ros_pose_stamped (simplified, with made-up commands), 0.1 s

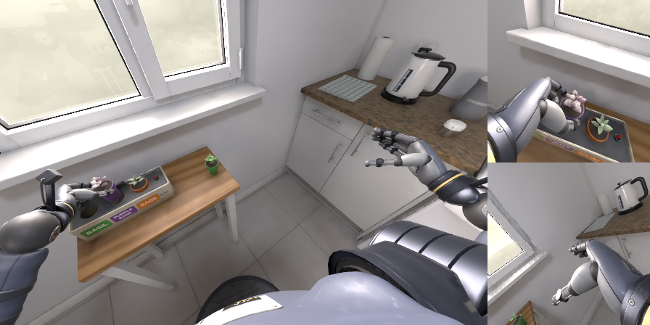R 307 -465 295, 78 56 -26, 61 -76 20, 96, tips 15 -12 123, 21 106 124, 4 106 125, -13 107 122, -28 104 102. L 546 303 148, 56 -45 -69, -63 -78 0, 34, tips 15 -14 124, 15 -80 125, 6 -45 62, -10 -43 56, -22 -41 51. Base. Camera 124 -27 590, 63 -23 -75, -34 -94 0
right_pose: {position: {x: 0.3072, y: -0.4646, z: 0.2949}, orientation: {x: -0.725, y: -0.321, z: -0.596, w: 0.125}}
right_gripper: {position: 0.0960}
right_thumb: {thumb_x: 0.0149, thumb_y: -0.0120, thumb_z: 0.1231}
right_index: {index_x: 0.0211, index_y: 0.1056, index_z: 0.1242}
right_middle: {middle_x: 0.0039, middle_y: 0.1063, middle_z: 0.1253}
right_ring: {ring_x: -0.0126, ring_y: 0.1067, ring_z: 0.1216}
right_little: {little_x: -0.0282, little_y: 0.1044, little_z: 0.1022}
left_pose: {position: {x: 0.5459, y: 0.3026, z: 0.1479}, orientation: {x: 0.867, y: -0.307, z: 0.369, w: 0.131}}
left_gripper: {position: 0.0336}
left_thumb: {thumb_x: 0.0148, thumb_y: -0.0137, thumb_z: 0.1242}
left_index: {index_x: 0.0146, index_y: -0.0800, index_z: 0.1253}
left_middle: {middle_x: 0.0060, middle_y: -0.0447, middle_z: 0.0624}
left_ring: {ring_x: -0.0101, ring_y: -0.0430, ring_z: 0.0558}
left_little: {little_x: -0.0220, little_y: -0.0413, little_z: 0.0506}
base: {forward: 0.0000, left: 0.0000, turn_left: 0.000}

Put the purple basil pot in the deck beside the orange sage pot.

right_pose: {position: {x: 0.3071, y: -0.4647, z: 0.2948}, orientation: {x: -0.725, y: -0.321, z: -0.596, w: 0.125}}
left_pose: {position: {x: 0.5459, y: 0.3026, z: 0.1458}, orientation: {x: 0.867, y: -0.307, z: 0.369, w: 0.130}}
left_gripper: {position: 0.0182}
left_thumb: {thumb_x: 0.0158, thumb_y: -0.0287, thumb_z: 0.1222}
left_index: {index_x: 0.0161, index_y: -0.0650, index_z: 0.1234}
left_ring: {ring_x: -0.0102, ring_y: -0.0432, ring_z: 0.0556}
left_little: {little_x: -0.0216, little_y: -0.0413, little_z: 0.0505}
